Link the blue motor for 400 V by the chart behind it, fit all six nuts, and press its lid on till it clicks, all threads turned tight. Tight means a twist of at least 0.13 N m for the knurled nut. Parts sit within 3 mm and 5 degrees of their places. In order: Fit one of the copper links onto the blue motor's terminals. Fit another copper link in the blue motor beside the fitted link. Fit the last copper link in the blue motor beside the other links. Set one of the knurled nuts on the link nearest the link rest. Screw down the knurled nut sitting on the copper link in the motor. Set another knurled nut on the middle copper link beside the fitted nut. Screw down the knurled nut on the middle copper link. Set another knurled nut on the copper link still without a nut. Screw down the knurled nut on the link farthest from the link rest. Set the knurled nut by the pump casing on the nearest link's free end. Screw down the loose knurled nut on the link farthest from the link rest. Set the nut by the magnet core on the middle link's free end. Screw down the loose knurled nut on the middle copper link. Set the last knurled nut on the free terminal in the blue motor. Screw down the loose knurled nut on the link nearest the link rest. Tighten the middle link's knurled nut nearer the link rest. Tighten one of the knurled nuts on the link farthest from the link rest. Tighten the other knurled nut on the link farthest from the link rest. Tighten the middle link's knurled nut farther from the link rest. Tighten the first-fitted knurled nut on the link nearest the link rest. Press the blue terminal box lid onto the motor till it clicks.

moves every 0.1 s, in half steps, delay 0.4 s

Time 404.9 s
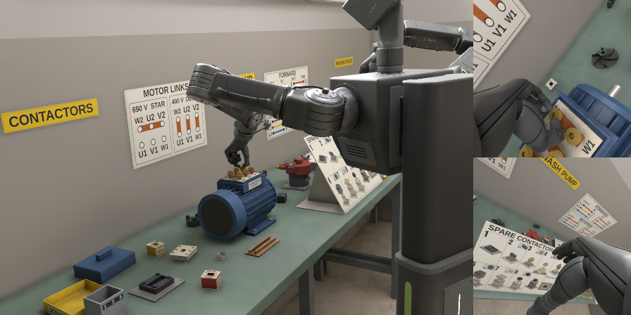C514 R617544653500600500451500587081t513490603i518589604m503590605r489590602l476588586e702519623 L504605634510599486560483422006t515473590i515448592m506462553r492465547l482465543e485527557

L506500497500552500500
L506502497500552500500
L506502497500548500500
hold
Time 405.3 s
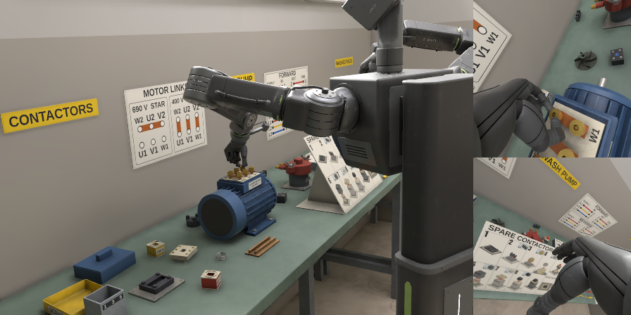C514 R617544653500600500450500587081t513490603i518589604m503590605r489590602l476588586e702519623 L504605634505599484532483407006t516473590i515448592m506462553r492465547l482465543e483529554

L505502495500518500500
hold
hold
Lt498482490i505522484r499499500
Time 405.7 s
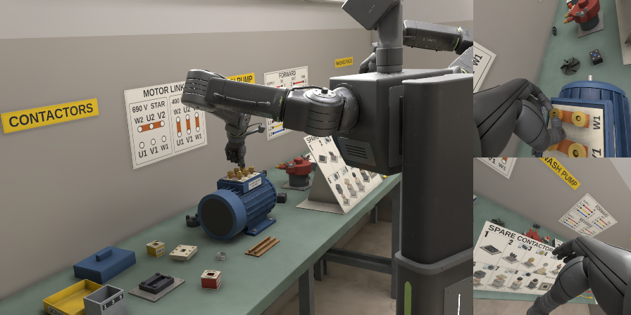C514 R617544653500600500450500587081t513490603i518589604m503590605r489590602l476588586e702519623 L503605635501599483509483402006t517473590i515448592m506462553r492465547l482465543e482530552

L502498498500500500500
hold
hold
hold
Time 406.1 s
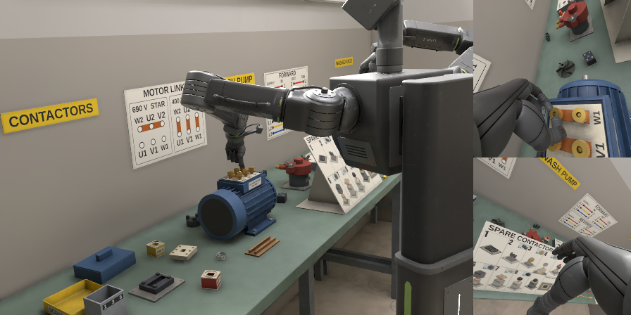C514 R617544653500600500451500587081t513490603i518589604m503590605r489590602l476588586e702519622 L503605635500599484504484401006t518473590i515448592m506462553r492464547l482465543e482530552

hold
hold
hold
hold
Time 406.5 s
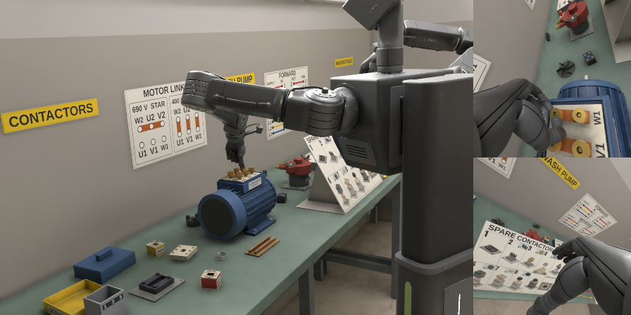C514 R617544653500600500451500587081t513490603i518589604m503590605r489590602l476588586e702519622 L503605635500599484504484401006t518473590i515448592m506462553r491464547l482465543e482531552

hold
L503500495t498488494i503515491
L507502495498502498500t500498499i501503499
Lt500501500i500499500
Lt500502500i499498500
Lt501503501i499498500
Lt501504501i500498500
Lt499504500i500496499m500501503r500501502l500501502
Lt498503500m500500505r500502503l500501503
Lt497502500i499498499m500500505r500502506l501502503
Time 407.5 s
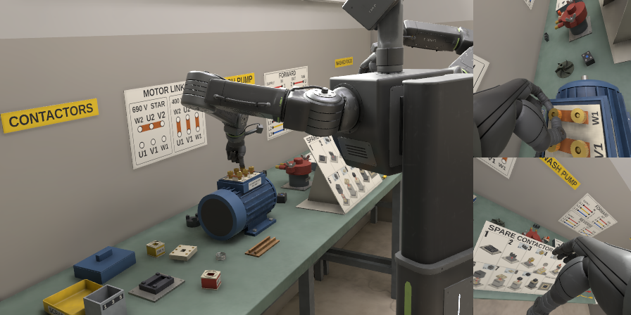C514 R617544653500600500451500587081t513490603i518589604m503590605r489590602l476588586e702519623 L504605634501598483504483402008t517474590i515446593m506462553r491464547l482465543e482531552

Lm500500505l501501504
Li500501500m500501504
Lt499500500m500501504r500500502
L499494496r500500502l500500501
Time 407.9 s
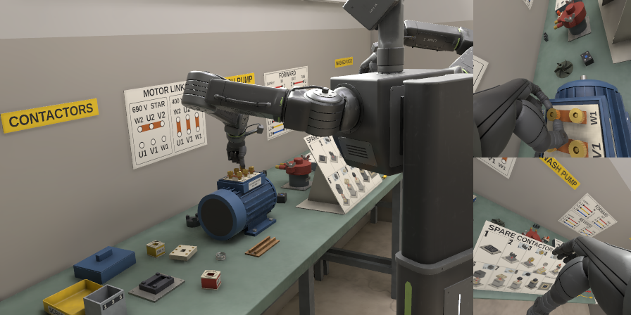C514 R617544653500600500451500587081t513490603i518589604m503590605r489590602l476588586e702519623 L504605634501598482503482402014t516478590i514442592m506462557r491466550l482466545e482531552

L499484496l500500501
L502476498l500500501
L502474498
L502480498500490500500l501500501
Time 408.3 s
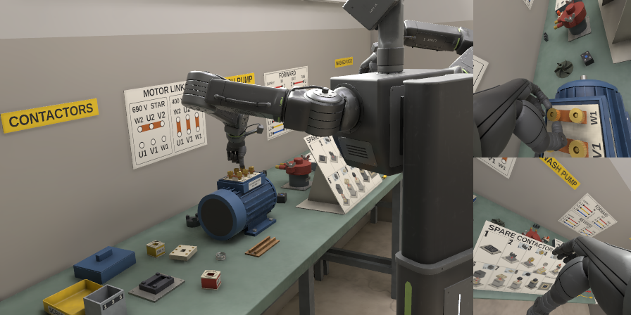C514 R617544653500600500451500587081t513490603i518589604m503590605r489590602l476588586e702519623 L504605634501598482503482402013t515479591i514442592m506464562r491466554l482467548e482531552

L500488498500472500500
L500494498500450500500
L502498498502432500500e511484519
L501498496502418500500
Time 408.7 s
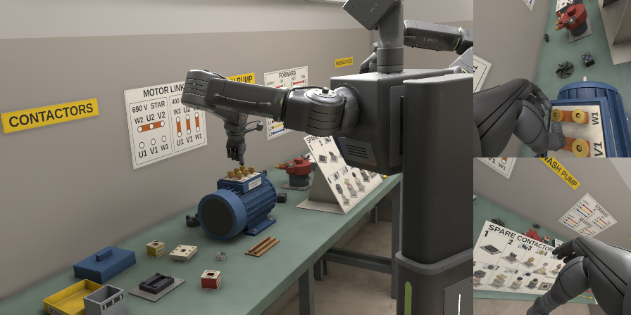C514 R617544653500600500451500587081t513490603i518589604m503590605r489590602l476588586e702519623 L504602634501598482504482402013t514479591i514443592m506464562r491466555l482467549e482529551

L501498496500408500500
L501498496500400500500
L502498498500394500500e526488551
L502498498500392502500
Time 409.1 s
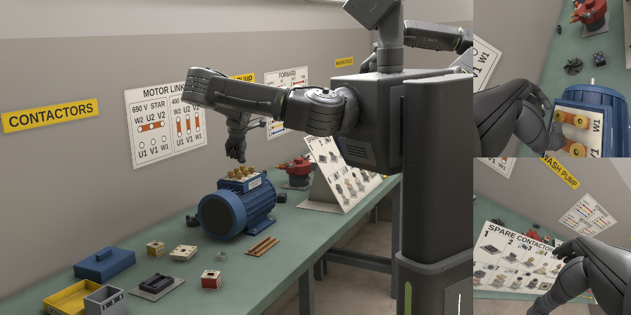C514 R617544653500600500451500587081t513490603i518589604m503590605r489590602l476588586e702519623 L504601634506598483531482407013t514479591i514443592m506464562r491466555l482467550e483527553

L502498498500392502500e542474563
L502500498500398502500e550464563
L501498496500402500500e554460561
L501498496500412500500e555462555
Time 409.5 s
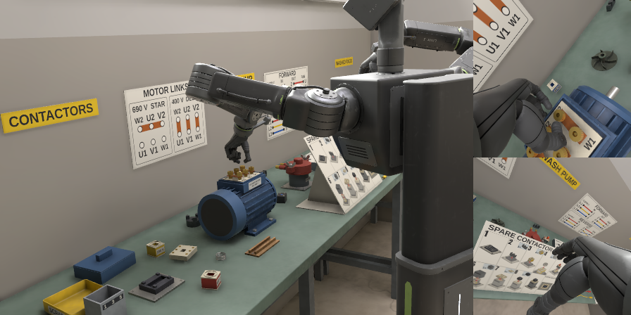C514 R617544653500600500451500587081t513490603i518589604m503590605r489590602l476588586e702519623 L505601634514598489576482438013t514479591i514443592m506464562r491466555l482467550e487526560

L502498498500422500500e549470547
L502502498500442502500e542478538
L502506498
L500512498e519494517
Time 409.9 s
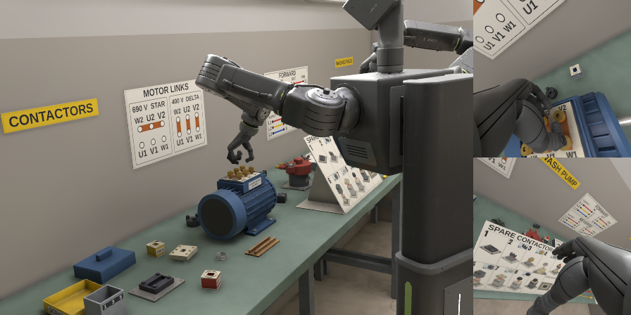C514 R617544654500600500451500587081t513490603i518589604m503590605r489590602l476588586e702519623 L505601634518598499598482495013t514479591i514443592m506464562r491466555l482467550e495520570

L499516496500496500500
L497518496
L499516496
L500512498
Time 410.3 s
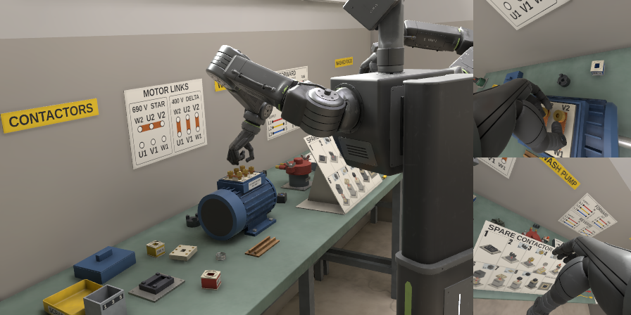C514 R618544654500600500451500587081t513490603i518589604m503590605r489590602l476588586e702519623 L505602634517599504596483520013t514479591i514443592m506464562r491466555l482467550e500517575

hold
hold
hold
hold
